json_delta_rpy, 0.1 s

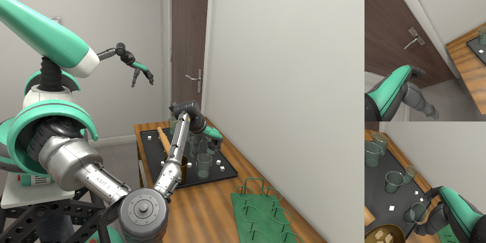R 523 -220 932, 0 -1 -100, 99 12 0, 76, tips 15 1 124, 24 92 125, 6 92 125, -10 40 66, -21 39 60. L 504 416 1022, 0 0 -100, -100 -7 0, 96, tips 15 12 123, 21 -104 125, 4 -107 126, -13 -107 122, -28 -103 103. Base. Camera 117 -775 1387, 43 79 -44, 88 -47 2

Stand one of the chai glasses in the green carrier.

{"right": {"position": {"x": 0.3, "y": -1.0, "z": -8.8}, "grip": 0.74, "thumb": {"thumb_x": 0.1, "thumb_y": 4.5, "thumb_z": -0.5}, "index": {"index_x": 0.0, "index_y": -3.4, "index_z": 0.3}, "middle": {"middle_x": -0.7, "middle_y": -3.2, "middle_z": 0.0}}}
